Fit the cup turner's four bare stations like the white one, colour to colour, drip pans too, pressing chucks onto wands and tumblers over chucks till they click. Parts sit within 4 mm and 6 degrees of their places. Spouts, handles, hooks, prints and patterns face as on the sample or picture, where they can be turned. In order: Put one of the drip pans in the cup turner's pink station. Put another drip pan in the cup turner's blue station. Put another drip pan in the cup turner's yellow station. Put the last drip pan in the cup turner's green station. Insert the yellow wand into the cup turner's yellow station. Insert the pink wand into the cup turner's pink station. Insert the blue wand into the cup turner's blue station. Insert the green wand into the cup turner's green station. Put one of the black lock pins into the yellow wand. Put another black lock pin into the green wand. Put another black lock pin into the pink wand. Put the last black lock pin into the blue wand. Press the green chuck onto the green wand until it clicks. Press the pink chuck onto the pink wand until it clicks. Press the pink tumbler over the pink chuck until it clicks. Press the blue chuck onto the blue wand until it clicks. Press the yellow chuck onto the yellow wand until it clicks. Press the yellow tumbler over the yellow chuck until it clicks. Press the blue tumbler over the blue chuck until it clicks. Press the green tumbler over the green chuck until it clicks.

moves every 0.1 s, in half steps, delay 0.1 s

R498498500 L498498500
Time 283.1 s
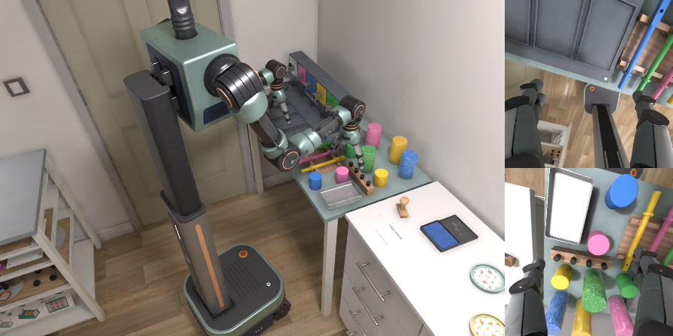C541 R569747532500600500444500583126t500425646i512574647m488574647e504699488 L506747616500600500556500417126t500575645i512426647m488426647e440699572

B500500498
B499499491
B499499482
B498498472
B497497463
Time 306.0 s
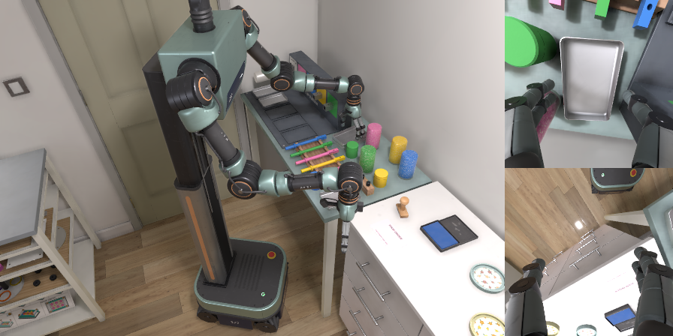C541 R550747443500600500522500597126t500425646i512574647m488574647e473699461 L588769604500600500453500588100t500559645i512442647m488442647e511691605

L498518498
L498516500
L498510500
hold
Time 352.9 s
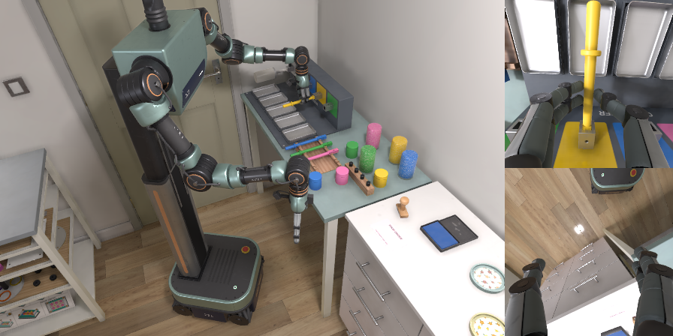C541 R515747455500600500522500597126t500425646i512574647m488574647e438698472 L537753655500600503467498594013t500515646i512485647m488485647e459680650

L496482499t500511500i500490500m500490500
L497464495t500509500m500492500
L499452477
L500450455
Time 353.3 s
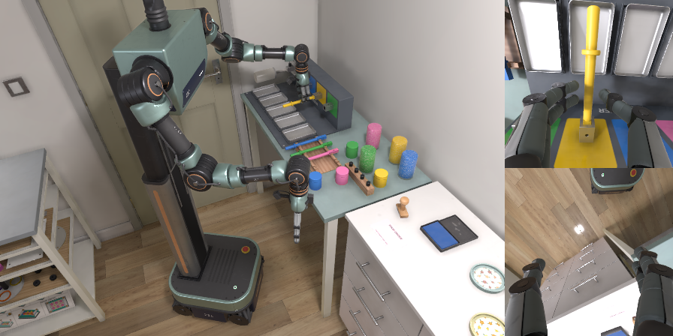C541 R515747455500600500522500597126t500425646i512574647m488574647e437699472 L537749655500600503467498594031t500525646i512477647m488477647e458678651

L504472427502500502500m500499500
L507496403500500502500
L509516393
L509524393
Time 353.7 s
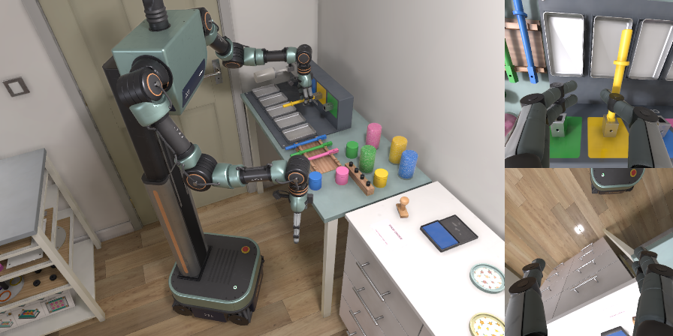C541 R514747455500600500522500597126t500425646i512574647m488574647e437699472 L539745639499600502467498594033t500526646i512475647m488476647e459682647

L507530393
L506532397
L506530399498500500500
L506532397
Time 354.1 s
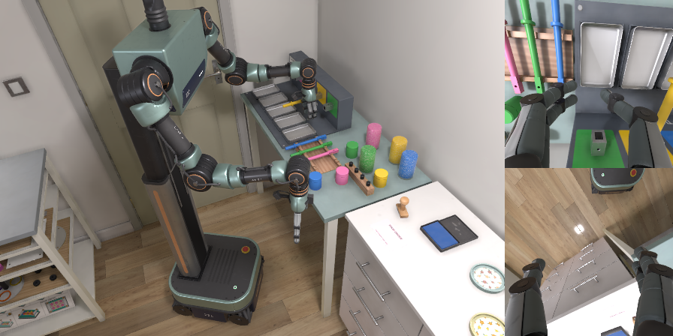C541 R515747455500600500522500597126t500425646i512574647m488574647e437699472 L541752617499600502467498594034t500526646i512475647m488476647e462693629

L506530399
L506530397
L506532397498500500500
L506534397
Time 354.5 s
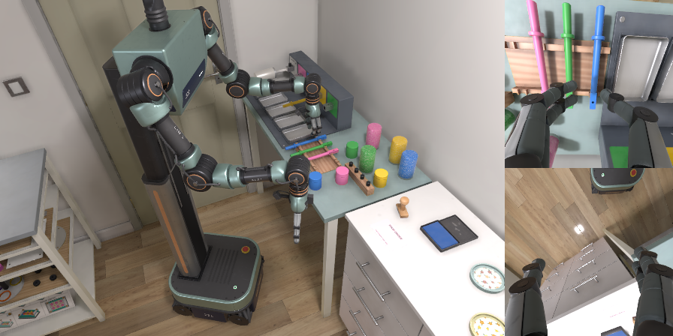C541 R515747455500600500522500597126t500425646i512574647m488574647e437699472 L543759595499600501467498594034t500526646i512475647m488475647e464698610

L507534405498500498500
L506530415
L502528435
R498498502 L501522459
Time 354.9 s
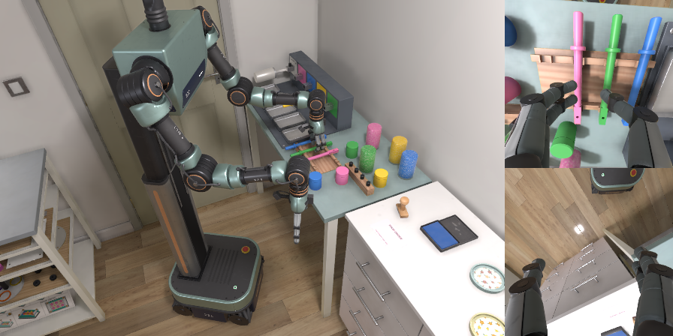C541 R515747455500600500522500597126t500425646i512574647m488574647e437699472 L545766576500600500467499594034t500526646i512475647m488475647e467698593

L498514481
L499504494
hold
L498498502
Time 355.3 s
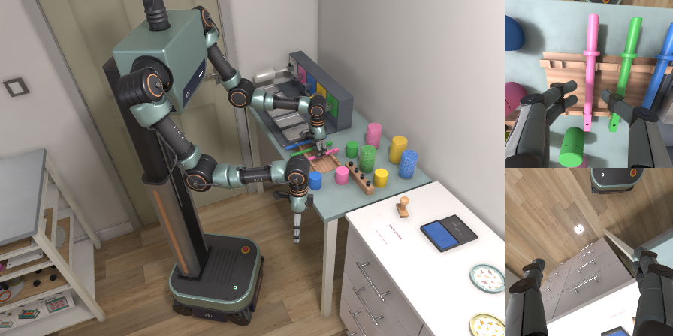C541 R514747455500600500522500597126t500425646i512574647m488574647e437699472 L545769572500600500467500594034t500526646i512475647m488475647e468697589

hold
hold
L498498502
hold
hold
L498498502
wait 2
L500514502t500494500i500506500m500505500
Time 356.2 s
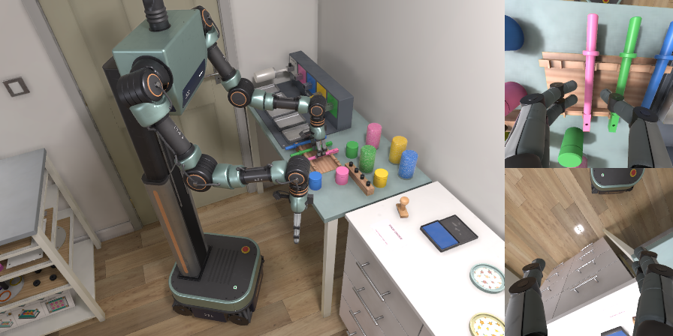C541 R514747455500600500522500597126t500425646i512574647m488574647e437699472 L545769572500600500467500594034t500526646i512475647m488475647e468697589

L502530502498500500500
L500532502t500494500i500506500m500505500
L500524500t500494500i500506500m500505500
L498512500t500494500i500506500m500505500
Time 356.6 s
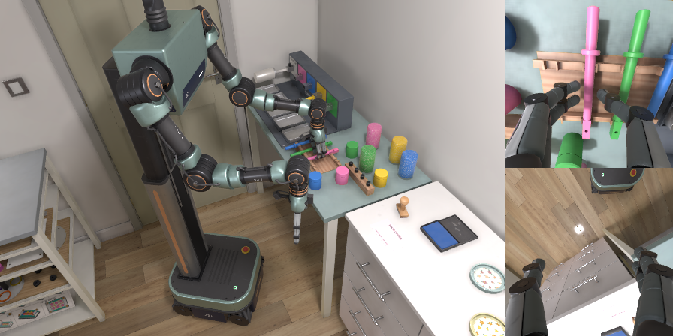C541 R515747455500600500522500597126t500425646i512574647m488574647e437699472 L545774572500600500467500594023t500520646i512480647m488480647e469696590

Lt500494500i500506500m500505500
Lt500494500i500506500m500505500
Lt500499500i500502499m500505500
Lt500498499i500503499m500501500
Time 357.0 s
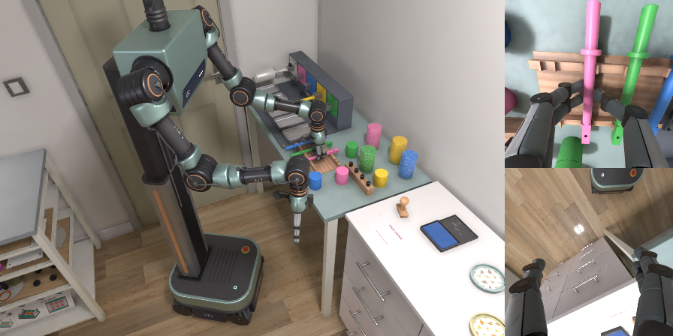C541 R515747455500600500522500597126t500425646i512574647m488574647e437699472 L545776572500600500467500594012t500514646i512485648m488485647e470696589

Lt500490495i500508496m500506497
Lt500482492i500514495m500511495
Lt500477489i500518493m500516493
hold
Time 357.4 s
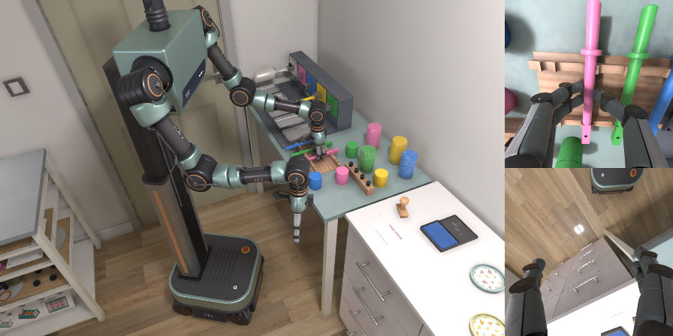C541 R515747455500600500522500597126t500425646i512574647m488574647e437699472 L545776572500600500467500594010t500513645i512486647m488486646e470696589

L498494500t500479489i500518492
L498480500
L497464503
L492452525
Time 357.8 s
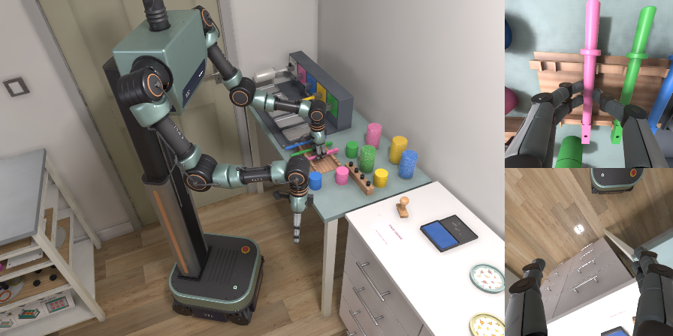C541 R515747455500600500522500597126t500425646i512574647m488574647e437699472 L545775572500600500467500594009t500512645i512487647m488486646e469696589

L484450552
L475448578500500502500
L469450594
L467454603
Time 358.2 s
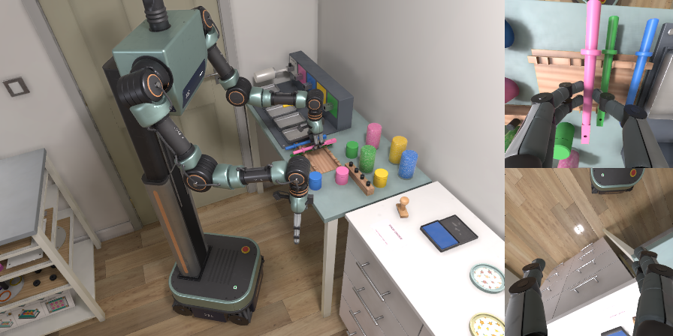C541 R515747455500600500522500597126t500425646i512574647m488574647e437699472 L542764581500600499466501594009t500512645i512487647m488486646e464699597

L467458605
L467458603500500502500
L467458601
L467460601
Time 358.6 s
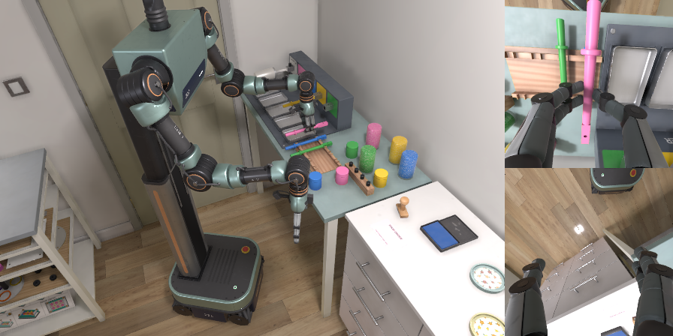C541 R514747455500600500522500597126t500425646i512574647m488574647e437699472 L536755603499600499467501594009t500512645i512487647m488486646e457698618

L467462603
L467462605500500502500
L467466605
L466470607501500504500
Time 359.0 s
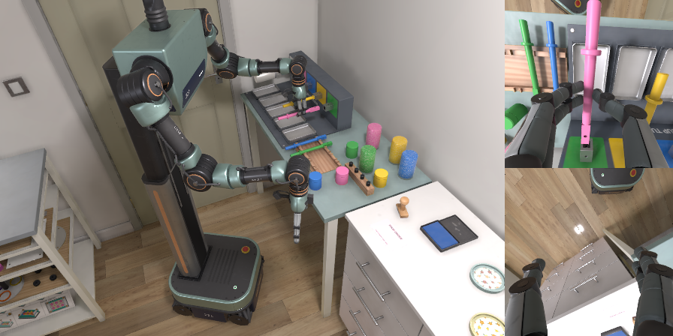C541 R515747455500600500522500597126t500425646i512574647m488574647e437699472 L529748625499600499467501594009t500512645i512487647m488486646e452688642

L467474603
L467482605501500504500
L466492609501500506500
L464506607500500508500
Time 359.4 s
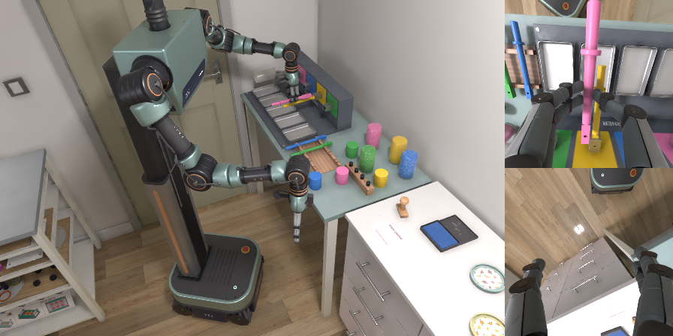C541 R515747455500600500522500597126t500425646i512574647m488574647e437699472 L523743644497600499467499594009t500512645i512487647m488486646e448668663

L462516606499500506500
L461524602499500504500
L460526606
L465522603
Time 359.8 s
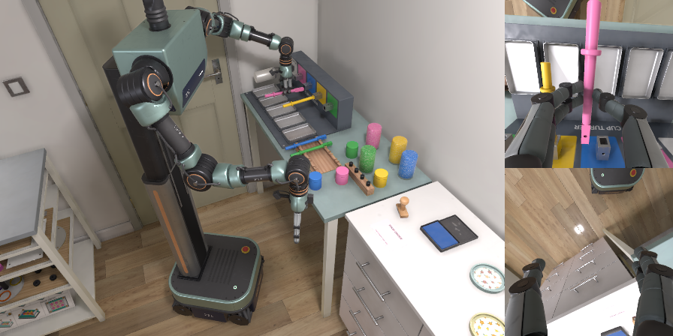C541 R515747455500600500522500597126t500425646i512574647m488574647e437699472 L515746670491600499467498594009t500512645i512487647m488486646e447655670

L467518605500500498500
L471514604502500492500
L475512597502500490500
L481506578502500490500
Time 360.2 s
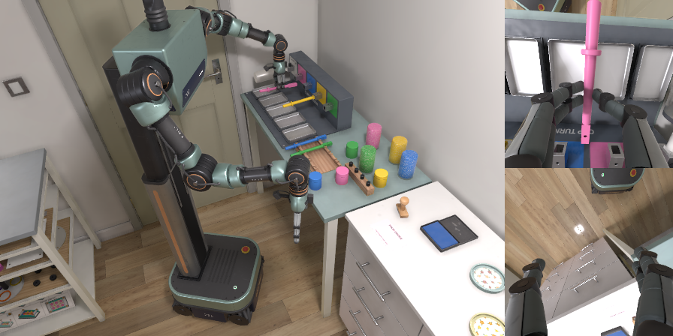C541 R515747455500600500522500597126t500425646i512574647m488574647e437699472 L509751692493600498467499594009t500512645i512487647m488486646e447653671

L488502553502500490500
L494498525
L496498507503500497500
hold
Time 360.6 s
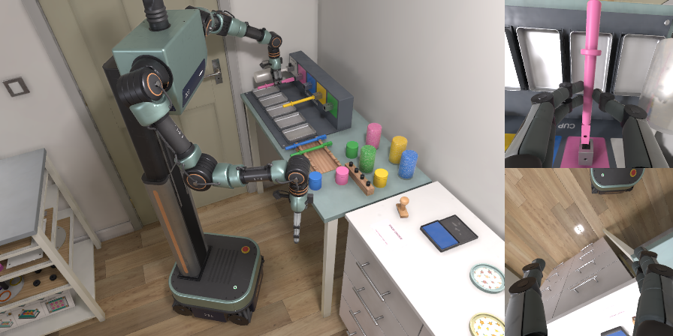C541 R514747455500600500522500597126t500425646i512574647m488574647e438698472 L506752705499600499467501594009t500512645i512487647m488486646e447654671

L497496497t500480490m500516493
hold
hold
L498494498498500500500
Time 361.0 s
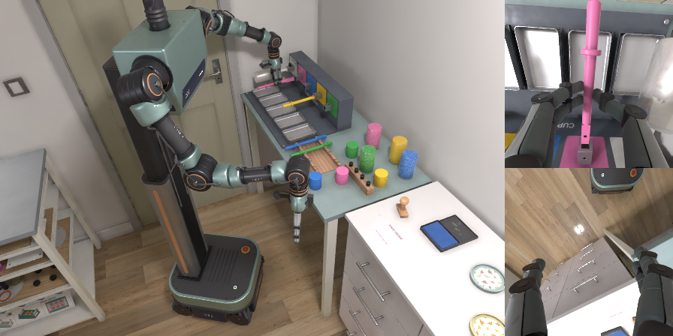C541 R515747455500600500522500597126t500425646i512574647m488574647e438698472 L506753705500600500467500594009t500512645i512487647m488486646e446653671

L500492498496498499500
L502492500
L504496501
L512496503
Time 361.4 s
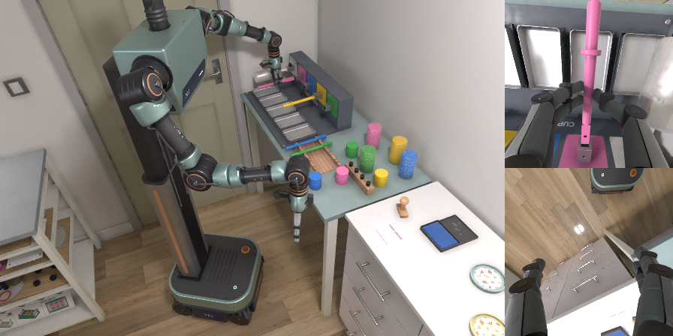C541 R515747455500600500522500597126t500425646i512574647m488574647e438698472 L507752705500600498466502594009t500512645i512487647m488486646e447653671

L519496506
L534496512
L544498516
L541498511
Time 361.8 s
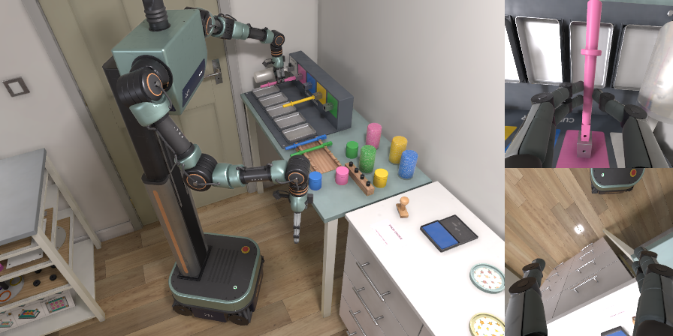C541 R514747455500600500522500597126t500425646i512574647m488574647e438698472 L512752707500600498466502594009t500512645i512487647m488486646e452659667

L529498506
L514500503501500496500
L502504498501500494500
hold
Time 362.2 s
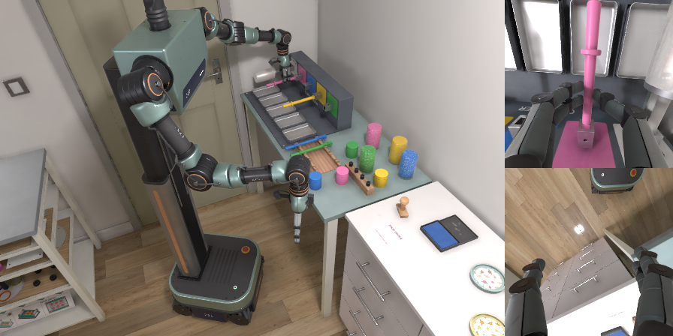C541 R515747455500600500522500597126t500425646i512574647m488574647e437699472 L518752709501600498466503594009t500512645i512487647m488486646e462664661

hold
hold
hold
L498500498t500485493i500514494m500512495
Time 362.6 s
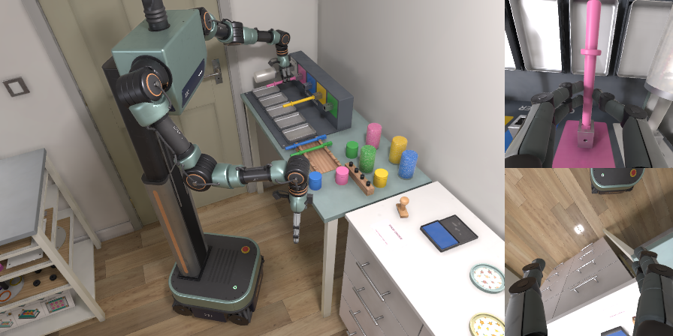C541 R514747455500600500522500597126t500425646i512574647m488574647e438698472 L518753709502600498466502594009t500512645i512487647m488486646e462664661

Lt500495498i500505498m500504498
Lt500501500i500499500m500499500
Lt500502500i500498500m500498500
L497500497t500503500i500497500m500497500
L497498497t500504500i500496500m500496500
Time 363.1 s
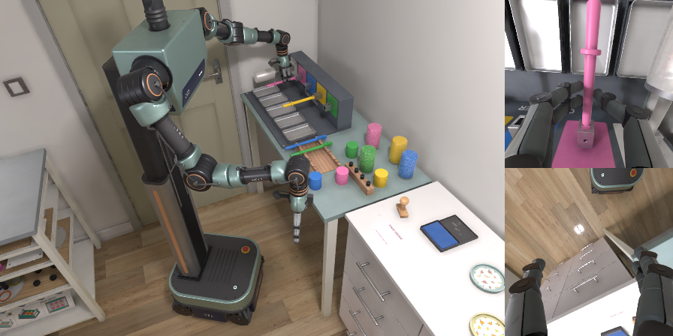C541 R514747455500600500522500597126t500425646i512574647m488574647e438698472 L518753709502600498466502594013t500515645i512484647m488484646e462664661

L496480499t500512500i500490500m500490500
L499458496t500510500i500492500m500492500
L503446476502500500500m500495500
L509446449502500502500
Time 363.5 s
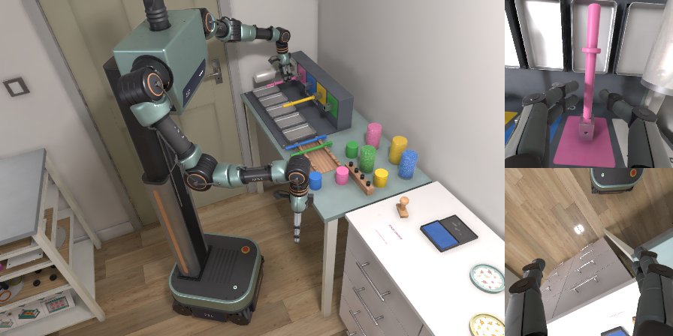C541 R515747455500600500522500597126t500425646i512574647m488574647e437699472 L519748708502600499466502594032t500525646i512476647m488476646e458661664

L514460417499502504500
L521476396499502504500
L522488384499500504500
L521494388
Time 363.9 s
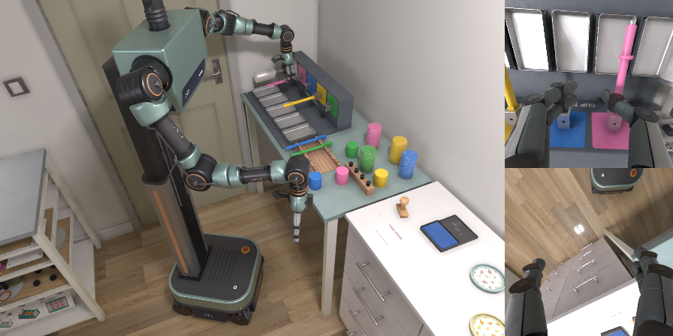C541 R514747455500600500522500597126t500425646i512574647m488574647e437699472 L523741691500600500467500594034t500526645i512475647m488476646e452654670

L519498385500500500500
L517498385
L515498385
L515500387
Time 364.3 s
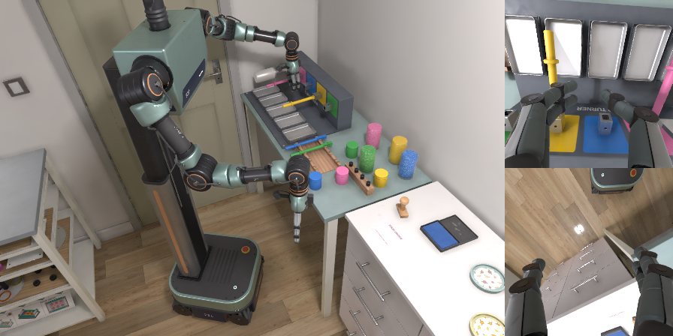C541 R515747455500600500522500597126t500425646i512574647m488574647e437699472 L527741667499600500466500594034t500526645i512475647m488476646e451659667

L515508385
L514514388
L514522388
L511530394
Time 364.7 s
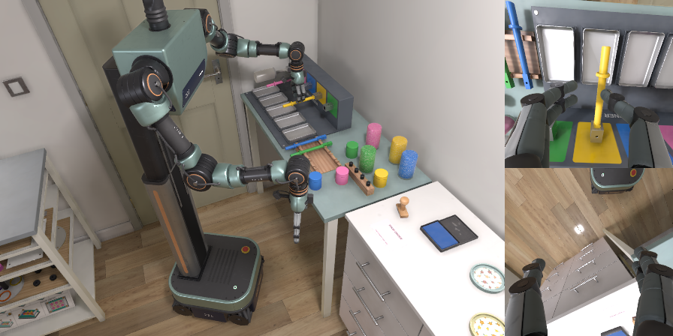C541 R515747455500600500522500597126t500425646i512574647m488574647e437699472 L531744644499600500466500594034t500526645i512475647m488476646e452675657

L507540393500500498500
L506546397
L506550399
L505554401
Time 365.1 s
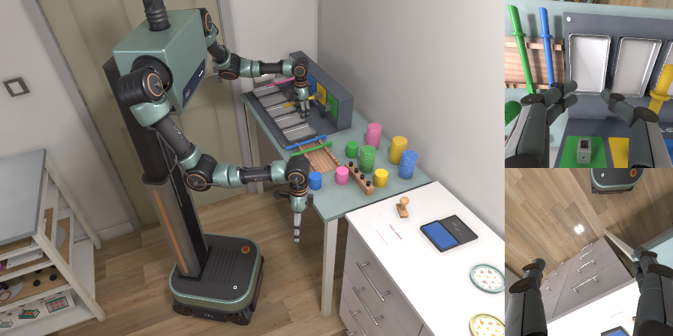C541 R515747455500600500522500597126t500425646i512574647m488574647e437699472 L533753622500600500466500594034t500526645i512475647m488476646e454690638

L504554407
L504554415
L504544437
L501534457
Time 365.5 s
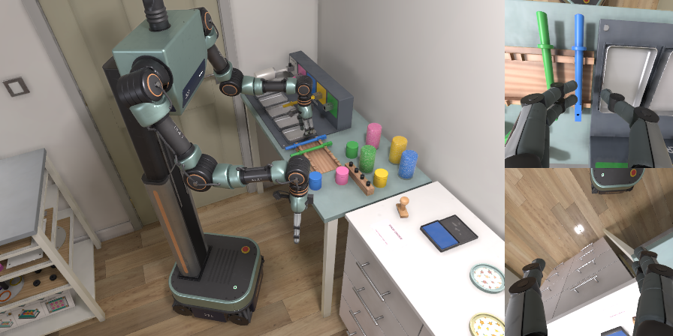C541 R515747455500600500522500597126t500425646i512574647m488574647e437699472 L535765603500600500466500594034t500526645i512475647m488476646e456699617

L498518481
L499504496
L500498502
hold
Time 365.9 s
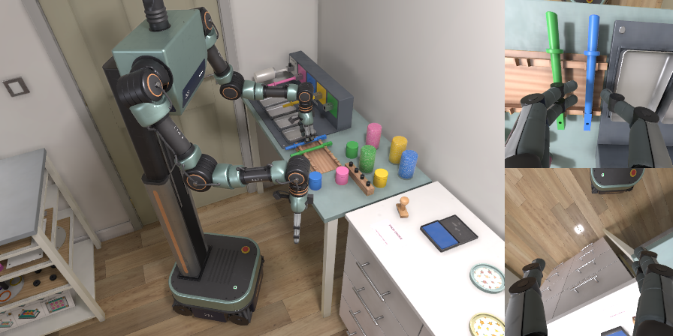C541 R514747455500600500522500597126t500425646i512574647m488574647e437699472 L535768599500600500466500594034t500526645i512475647m488476646e457700611

L498500502t500496500i500505499m500504500
L500514502t500495500i500506499
L499530504t500495500i500506500m500504500
L500534502t500495500i500505500m500504500
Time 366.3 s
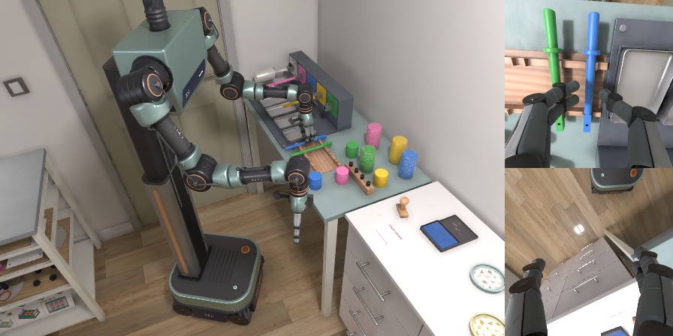C541 R514747455500600500522500597126t500425646i512574647m488574647e437699472 L535770599500600500466500594027t500522645i512479646m488479646e457700611

L498528502t500495500i500505500m500504500
L498514500t500495500i500505500m500504500
L496504499t500495500i500505500m500504500
Lt500495500i500505500m500504500
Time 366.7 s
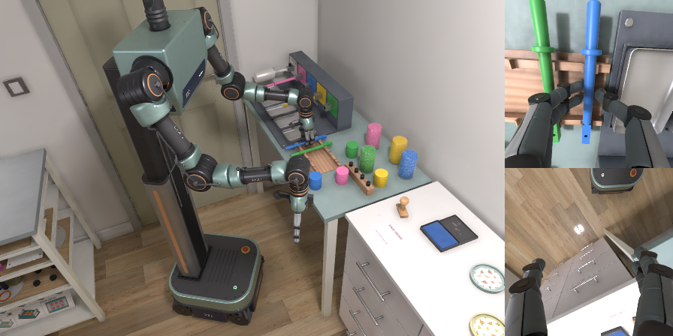C541 R515747455500600500522500597126t500425646i512574647m488574647e437699472 L536776600500600500466500594016t500517645i512485647m488483646e458700610

Lt500495500i500505500m500504500
L498498500t500501500i500500499m500504500
L498498500500502500500t500498499i500502499m500501500
Lt500490496i500508497m500505498
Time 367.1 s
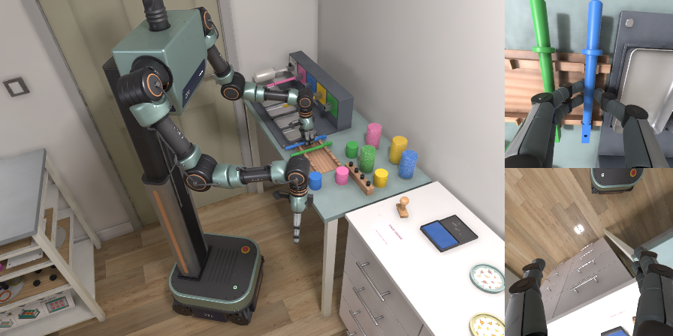C541 R514747455500600500522500597126t500425646i512574647m488574647e437699472 L535775600500600500466500594013t500516646i512486647m488486647e458700610

Lt500482492i500514495m500511495
Lt500478489i500518493m500515493
L498496500
L498482500
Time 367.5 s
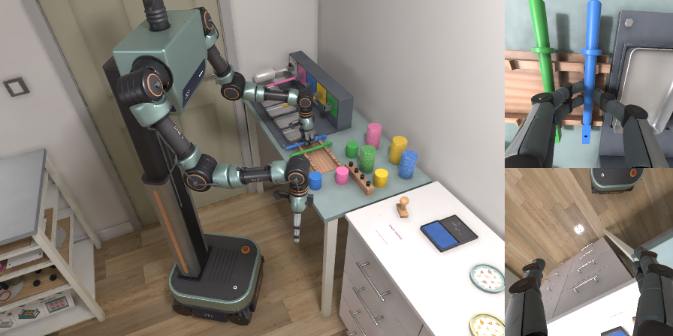C541 R515747455500600500522500597126t500425646i512574647m488574647e437699472 L535776600500600500467500594009t500513645i512487647m488487646e458700610

L497466503
L493452521
L489446541498500500500
L484442564
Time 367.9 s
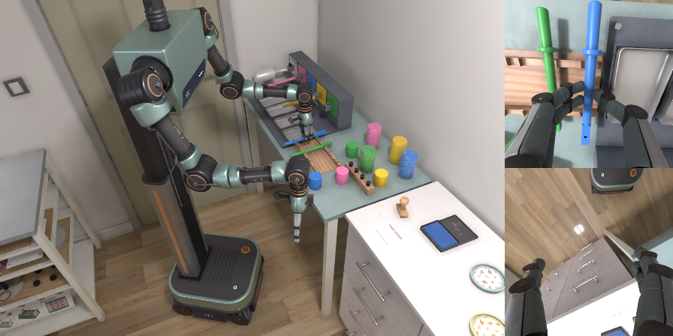C541 R515747455500600500522500597126t500425646i512574647m488574647e437699472 L535768602500600500467500594009t500513645i512487647m488487646e457700613

L480440582
L478438591
L476442591
L476444589
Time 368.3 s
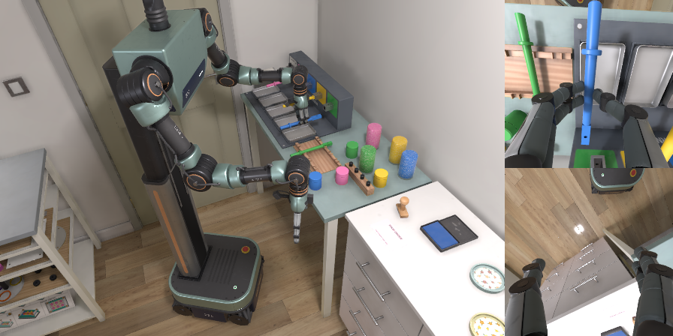C541 R514747455500600500522500597126t500425646i512574647m488574647e437699472 L531756619500600499467501594009t500513645i512487647m488487646e453695631

L477442593500500502500
L479446596
L478452598502500502500
L474470601
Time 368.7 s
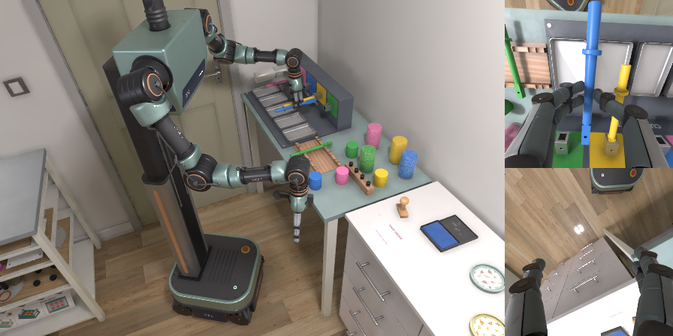C541 R515747455500600500522500597126t500425646i512574647m488574647e437699472 L527747636499600499467501594009t500513645i512487647m488487646e450680653

L470488600
L466508599500500502500
L464522597
L466532591
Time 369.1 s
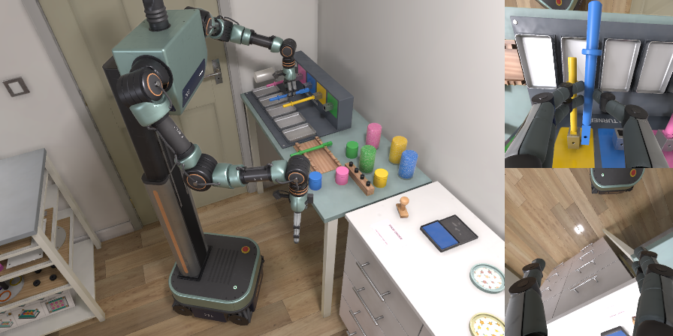C541 R514747455500600500522500597126t500425646i512574647m488574647e437699472 L520745660498600499467500594009t500513645i512487647m488487646e447660668

L471534584501500496500
L480528563
L488518544501500496500
L495508521
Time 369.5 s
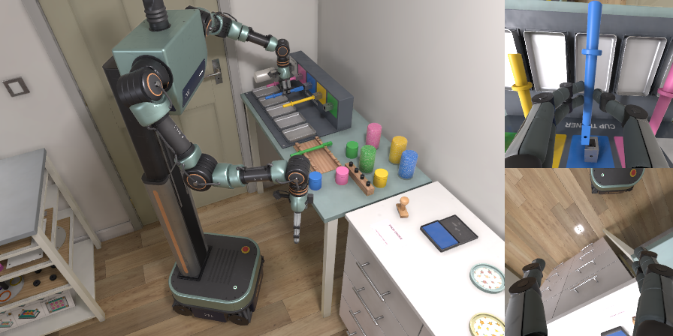C541 R515747455500600500522500597126t500425646i512574647m488574647e437699472 L516751675499600499467501594009t500513645i512487647m488487646e446655670

hold
hold
hold
hold
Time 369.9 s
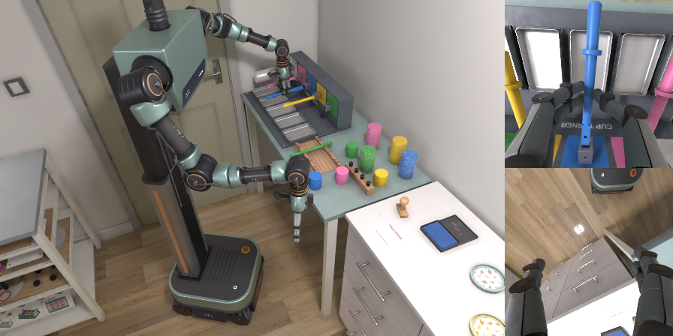C541 R515747455500600500522500597126t500425646i512574647m488574647e438698472 L516752678500600499467501594009t500513645i512487647m488487646e446656670

hold
L497496497
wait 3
L502496500500498502500
L507496504498496502500
L515496505
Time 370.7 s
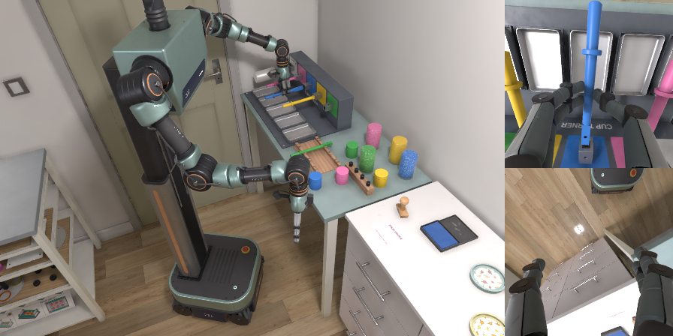C541 R515747455500600500522500597126t500425646i512574647m488574647e438699472 L516752678500600499467501594009t500513645i512487647m488487646e446657670

L521496507500498500500
L533496509
L544496514
L542496513
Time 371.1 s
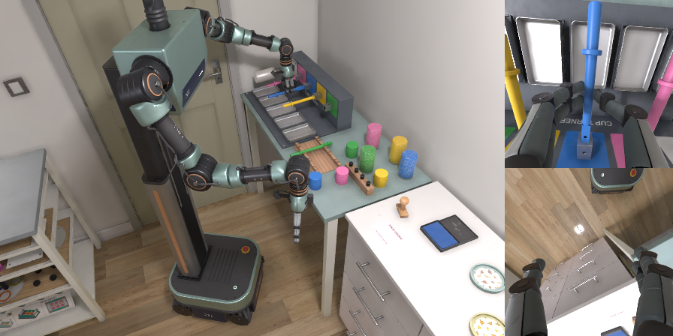C541 R515747455500600500522500597126t500425646i512574647m488574647e438699472 L521752680499600498465501594009t500513645i512487647m488487646e449663666

L531498509
L513502505502500498500t500480491i500518492
L502504500503500497500
L498502500
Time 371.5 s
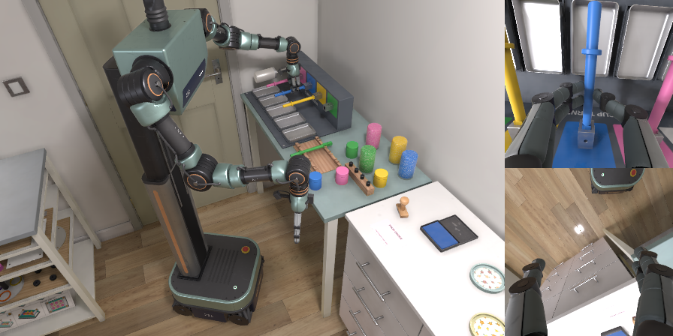C541 R515747455500600500522500597126t500425646i512574647m488574647e437699472 L528753682499600498465501594009t500513645i512487647m488487646e456668660

L500502500501500496500
L500502500
hold
Lt500485493i500514494m500511496
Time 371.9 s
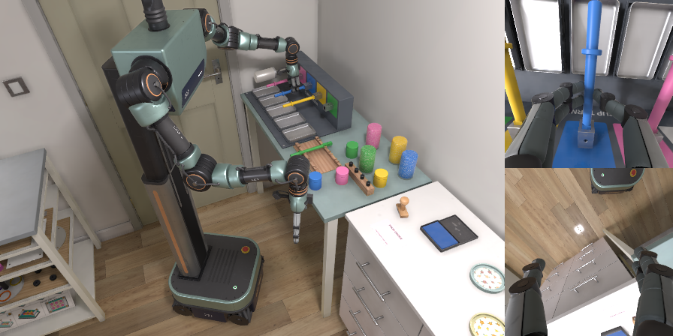C541 R514747455500600500522500597126t500425646i512574647m488574647e438698472 L528753682501600499465501594009t500513645i512487647m488487646e455668661

L498502500t500495498i500505498m500504499
Lt500501500i500499500m500499500
Lt500502500i500498500m500498500
Lt500503500i500497500m500497500
Lt500504500i500496500m500496500
L496494499t500511500i500489500m500489500
